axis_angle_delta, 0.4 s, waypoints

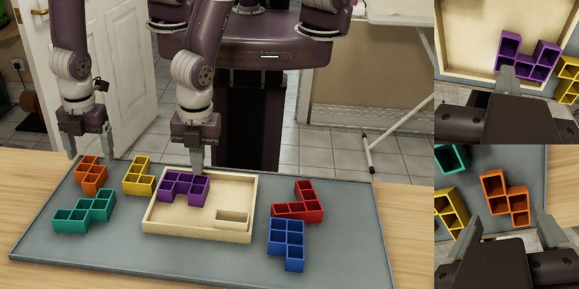R 373 -314 84, 0 0 -100, 0 -100 0, 78. L 399 -61 97, 0 1 -100, 0 -100 -1, 0. Base. Camera 1099 91 650, -81 -13 -57, -15 99 -1

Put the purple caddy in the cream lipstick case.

right position: 0.0 0.0 0.0
left position: 2.3 0.2 -1.0; rotation: -0.05 0.03 -1.00 2.3; gripper: 4.3
base: 0.0 0.0 0.0
